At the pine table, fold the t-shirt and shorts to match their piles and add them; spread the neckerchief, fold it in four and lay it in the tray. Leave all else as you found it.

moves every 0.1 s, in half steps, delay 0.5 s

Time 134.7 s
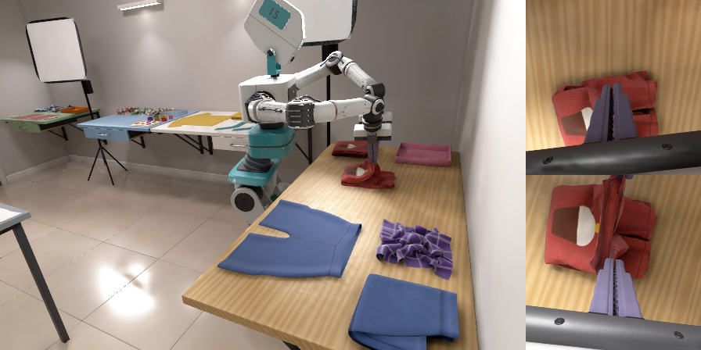C522 R602619555516594530593496464002e524551498 L614620588506600506593497464003e585527651

R519528496502502500500 L518528492e503544486
R519528496e516510510 L517528490
R519528498502500500500e516508510 L515528489
R516526500 L514526491
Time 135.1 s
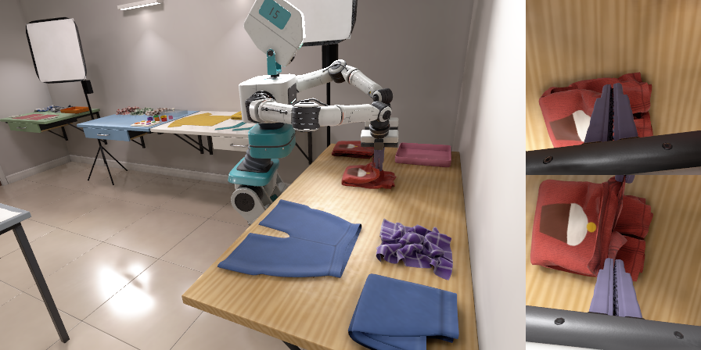C522 R607626553514594532593499464002e530554501 L619627585503600505593499463003e588539648

R513524499500500498500 L510524492
R511518498 L508518494
R506512499502500499500 L506512493
R504506501 L505506497
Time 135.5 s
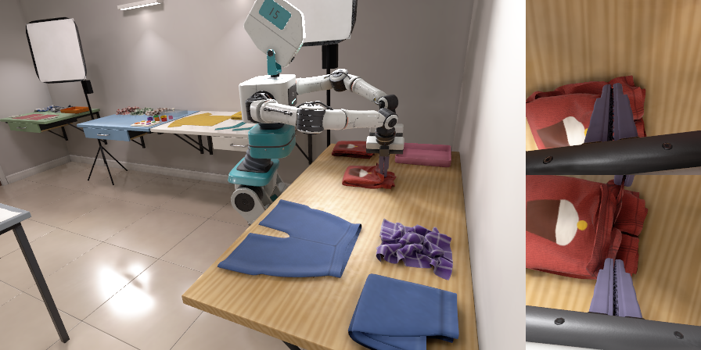C522 R611631553513593533593500463002e532556503 L623633584502600505593500463003e588546645

R502502500500500500500
L500500500
hold
hold
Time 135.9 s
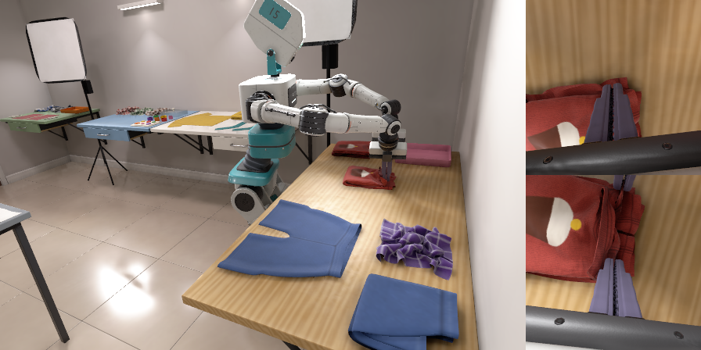C522 R614636553514593534593499464002e535559505 L625637582502600505593500463003e586552641

hold
R502498499500500500516 L504498499500500500515
R507496497 L507498497
R511496496500500498500 L509498496499500498500
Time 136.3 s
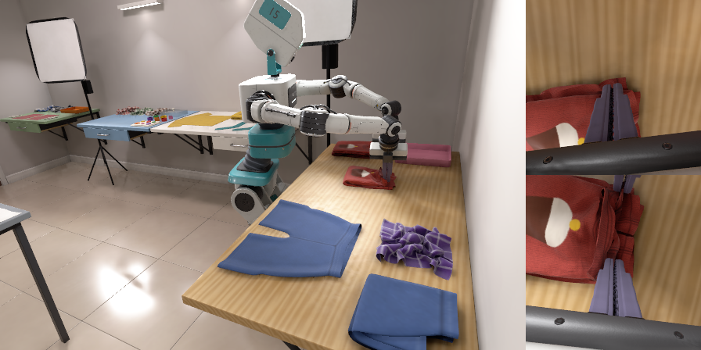C522 R614637553514593534593499464002e535559505 L625638582502600505593500463003e586553641

R513494495499500496500 L513494495497500495500
R513492495497500493500 L515490495497500493500
R513488495496500493500 L513488495497500493500
R513488495497500493500 L513488495497500493500
R513488495497500493500 L513488495497500493500
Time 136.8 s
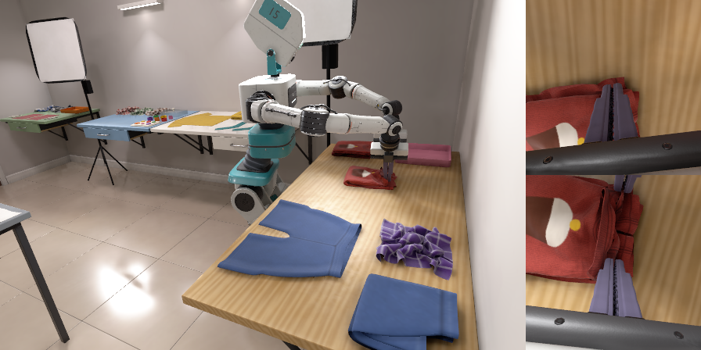C522 R616636552515593534593499464019e536559505 L626637581503600505593499463014e585553640

R512488494497500493500 L512488494497500493500
R512488494497500493500 L511488496497500493500
R513488495497500493500 L513488497497500495500
R513488497 L513490495499500496500
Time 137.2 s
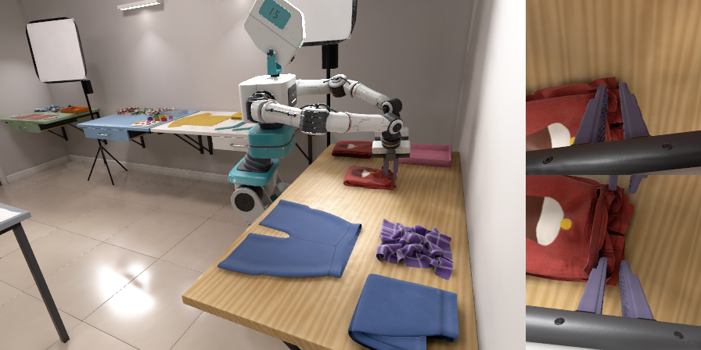C522 R618634551519593533593493464018e535558505 L629635580508600503593494463018e585551641

R511488496499500496500 L513488495499500496500
R511488496497500495500 L512488494497500495500
R509486496497500495500 L509484496497500495500
R507484497499500496500 L506484499499500496500
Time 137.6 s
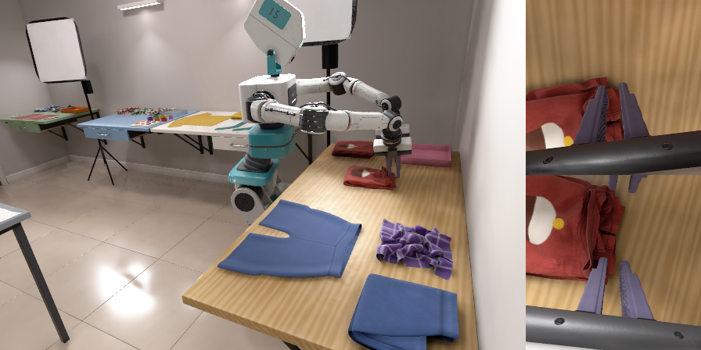C522 R621631550524592531593488464018e535557505 L632632579512599501592489464018e586549642

R505482497499500496500 L504484499499500496500
R502484499499500496500 L502484499499500496500
R502484500 L502482499499500496500
R502484500499500498500 L502484499499500498500
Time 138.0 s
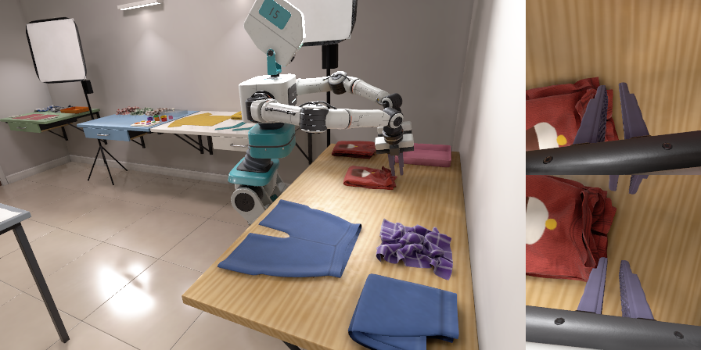C522 R623629549527592529592485464018e535556505 L634630578516599499592485464018e585548641

R504482499499500498500 L502484499499500498500
R502484499499500498500 L502484500
R500486500 L502484500
R500488500500500498500 L500488500500500500500
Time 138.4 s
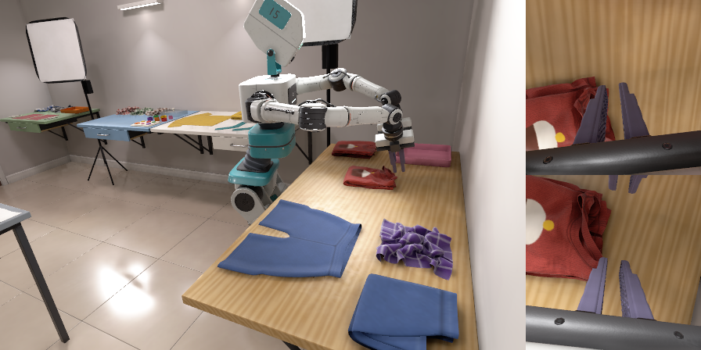C522 R624625549530591529592481464018e534555504 L635626578519598498591481464018e586544643

R502490500 L500490500
R500492500 L500492500
hold
hold
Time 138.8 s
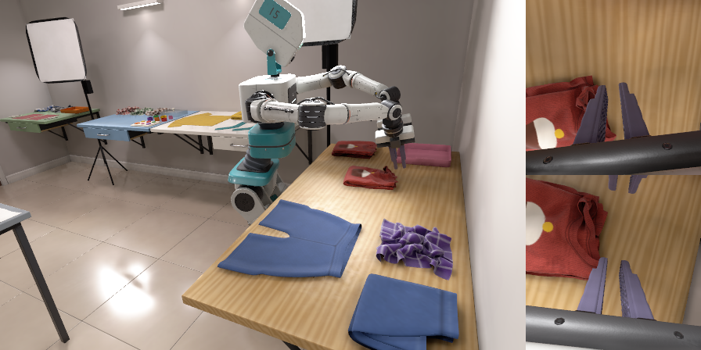C522 R625621549531591528591480465018e534553504 L636622578521598498591480464018e586542644

hold
hold
R500498500 L500500500e503506507
Re500500502 Le503510505
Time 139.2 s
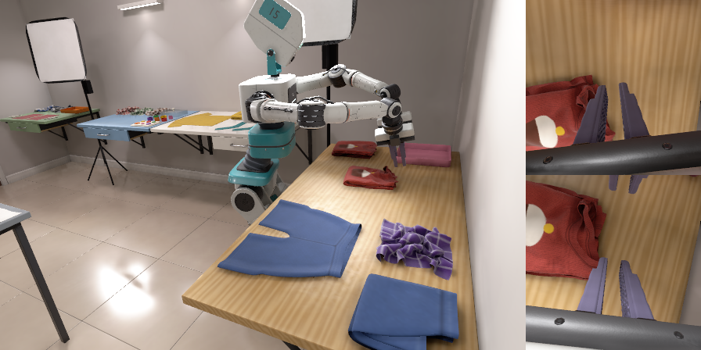C522 R625619549532591528591479465018e533553504 L636620578521598498591480464018e586541644

Re498508501 Le499510504
Re500514502 L500498500500500498500e497510503
Re500516502 Le495514503
R500498500e500520502 Le496518501
Re500520502 Le496518499
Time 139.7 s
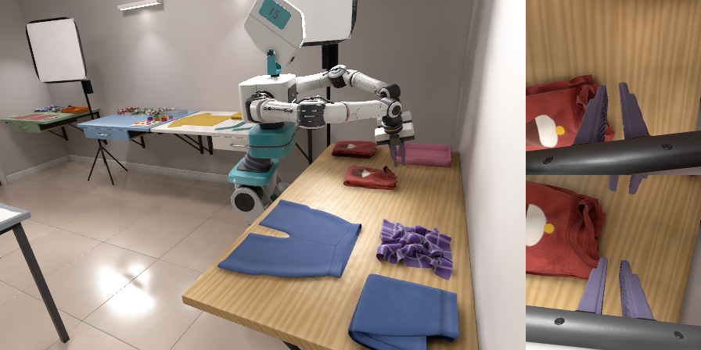C522 R625619549532591528591479464018e533553504 L636621578521598498591480464018e586542644

Re500518502 Le494518499
Re500522502 Le494522499
Re501522502 Le494522499
Re501520504 Le494522499
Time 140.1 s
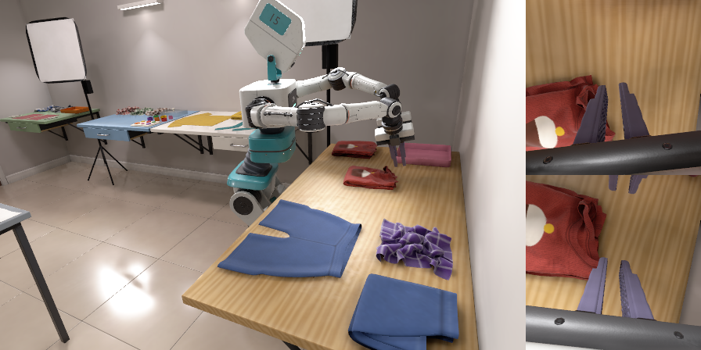C522 R625619549532591528591479464018e533557504 L636620578522598498591479464018e585546645

Re501522504 Le493524496
Re501524504 Le491526496
R500500500e501524504 Le491528496
Re501524504 L500500500e491528494
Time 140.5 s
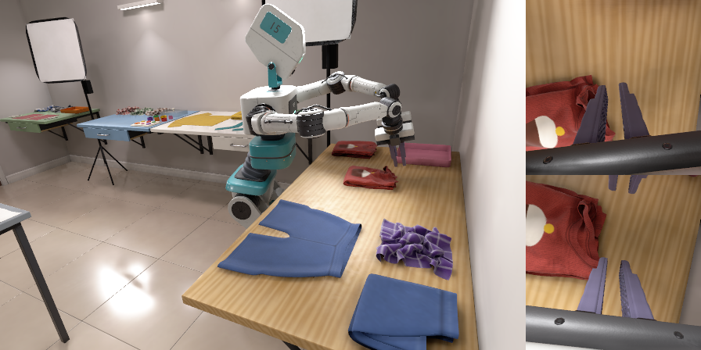C522 R625619549532591528591479464018e533561504 L636620578521598498591479464018e584550645

Re501520504 Le491524494
R500502500e501514504 L500502500e493518494
Re501508502 Le497512497
hold
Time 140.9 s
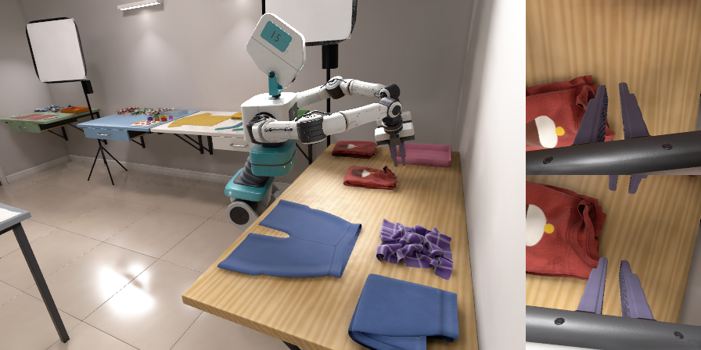C522 R625619548532591528591479464018e533566505 L636620578521598498591479464018e583556644

hold
hold
hold
R488500499500500502500 L496502501498500501497
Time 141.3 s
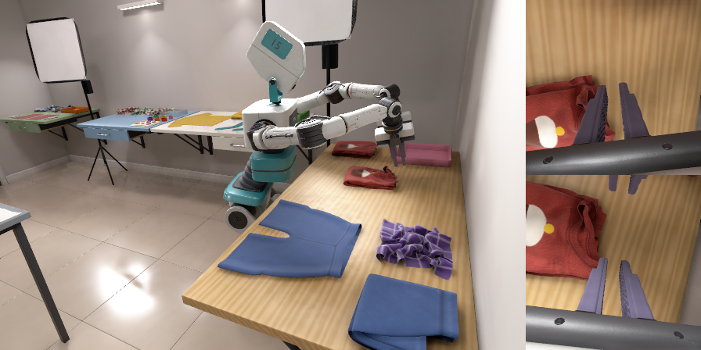C522 R625619549532591528591479465018e533570506 L636620578522598498591479464018e581560643

R474498498499500504504 L491502502493502504495
R459498499499502504500 L487502503490502506500
R449498500499502506507 L483504504490502506496
R444498501498500508500 L479506503492502506500
R446498504498500510503 L476506505492502508500
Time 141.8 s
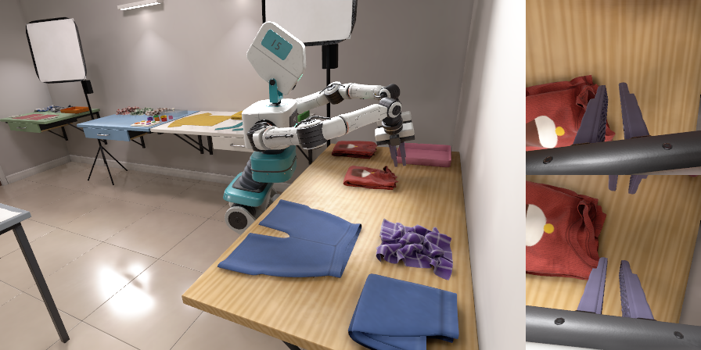C522 R624619549531591528591480465018e533570505 L636621578521598497591479464018e582560644

R445500506498500510500 L476508505491502510500
R446500510498500510504 L474510504493502511497
R445500514497502512500 L470512503495502511500
R447502516497500512500 L468512505497500512495
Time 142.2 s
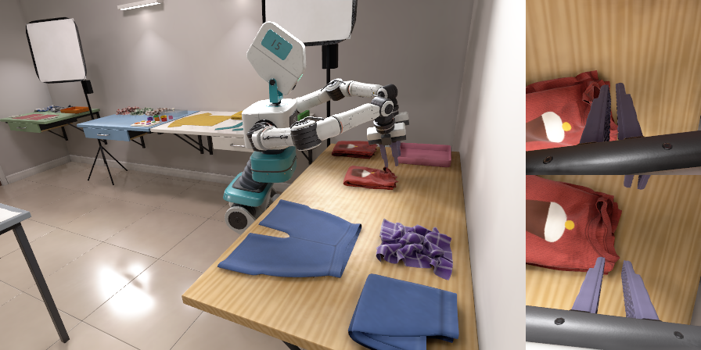C522 R613619549528592526592483464025e526569502 L632621579517598490591481464009e585557651

R449504517495500513500 L464514506497500514500
R448506519494500515506 L460518503498500516500
R448508521495500513500 L464520504498500516500
R450508521495500511503e494490501 L469522503499500514500
